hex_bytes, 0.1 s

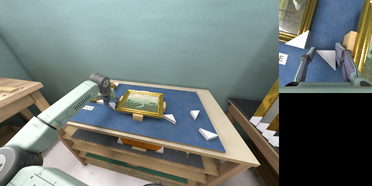R -196 437 507, -2 91 41, 100 0 4, 57. Base. Camera 481, 0 57 82, 100 0 0

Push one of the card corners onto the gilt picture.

8127FE79880080080086E800800800
